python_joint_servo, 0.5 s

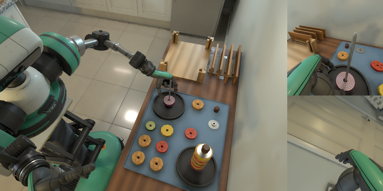R joints 51 -2 -1 139 -20 -87 100, 505 -250 461, 93 32 17, 34 -93 -11, 96, tips 15 -12 123, 21 106 124, 4 106 125, -13 107 122, -28 104 102. L joints 10 63 -3 125 38 -65 87, 525 296 75, 36 -44 -82, -77 -63 1, 36, tips 16 -12 125, 15 -80 125, 6 -45 64, -10 -42 57, -22 -41 52. Torso joints 230. Base. Camera 641 -253 855, -24 53 -82, 94 34 -6
right.servo_j([0.895, -0.034, -0.025, 2.423, -0.352, -1.527, 1.743])
right.gripper.move(0.096)
right.move_thumb(0.015, -0.012, 0.123)
right.move_index(0.021, 0.106, 0.124)
right.move_middle(0.004, 0.106, 0.125)
right.move_ring(-0.013, 0.107, 0.122)
right.move_little(-0.028, 0.104, 0.102)
left.servo_j([0.181, 1.094, -0.050, 2.189, 0.668, -1.143, 1.524])
left.gripper.move(0.036)
left.move_thumb(0.016, -0.012, 0.125)
left.move_index(0.015, -0.080, 0.125)
left.move_middle(0.006, -0.045, 0.064)
left.move_ring(-0.010, -0.042, 0.057)
left.move_little(-0.022, -0.041, 0.052)
torso.move(0.230)
base.move(0.000, 0.000, 0.000)

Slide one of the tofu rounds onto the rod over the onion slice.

right.servo_j([0.896, -0.034, -0.025, 2.423, -0.353, -1.528, 1.743])
left.servo_j([0.648, 0.987, -0.297, 1.707, 0.983, -1.049, 0.989])
left.gripper.move(0.043)
left.move_thumb(0.016, -0.007, 0.125)
left.move_index(0.015, -0.086, 0.125)
left.move_middle(0.006, -0.043, 0.073)
left.move_ring(-0.010, -0.041, 0.064)
left.move_little(-0.021, -0.039, 0.057)
base.move(0.000, 0.000, -0.001)
